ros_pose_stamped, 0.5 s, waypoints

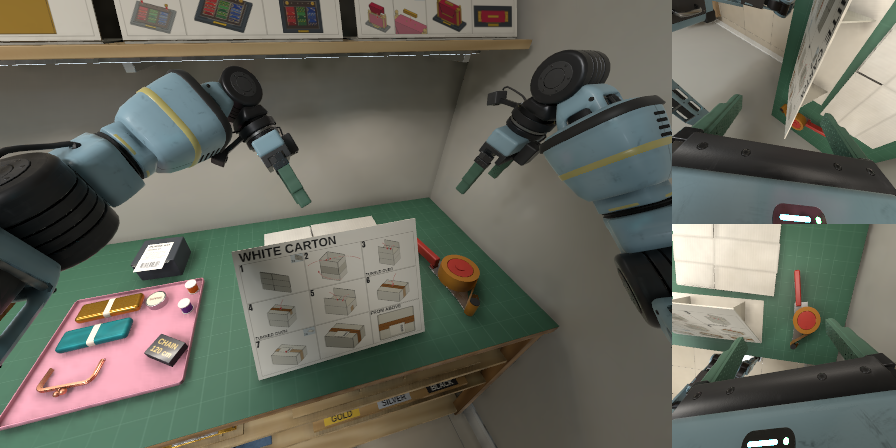R 598 -344 367, 27 15 -95, 51 -86 1, 110. L 548 40 364, -37 -48 -79, 85 16 -50, 110. Base. Camera 138 -5 624, 78 -4 -62, -6 -100 0
right_pose: {position: {x: 0.5981, y: -0.3440, z: 0.3670}, orientation: {x: -0.953, y: -0.260, z: -0.152, w: 0.039}}
right_gripper: {position: 0.1100}
left_pose: {position: {x: 0.5481, y: 0.0404, z: 0.3641}, orientation: {x: -0.561, y: -0.763, z: 0.322, w: 0.008}}
left_gripper: {position: 0.1100}
base: {forward: 0.0000, left: 0.0000, turn_left: 0.000}

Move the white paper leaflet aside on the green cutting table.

right_pose: {position: {x: 0.5967, y: -0.3440, z: 0.3679}, orientation: {x: -0.953, y: -0.260, z: -0.153, w: 0.038}}
left_pose: {position: {x: 0.5469, y: 0.0405, z: 0.3647}, orientation: {x: -0.561, y: -0.763, z: 0.322, w: 0.008}}
base: {forward: 0.0264, left: -0.0233, turn_left: 0.019}
